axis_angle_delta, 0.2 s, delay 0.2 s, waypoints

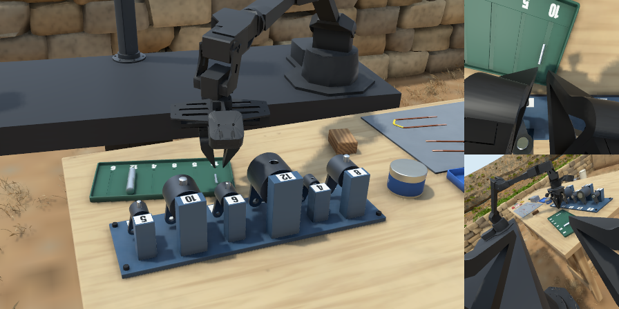R 262 -272 197, 36 93 -8, 91 -36 -20, 66. L 470 110 51, -13 1 -99, 11 99 0, 12. Camera 1215 -41 480, -86 20 -48, 22 97 1

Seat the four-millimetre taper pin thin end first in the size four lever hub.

right position: 0.0 0.0 0.0; rotation: 0.88 0.39 -0.26 0.3
left position: -0.1 -0.2 -1.2; rotation: 0.14 0.98 -0.11 2.7; gripper: 1.3
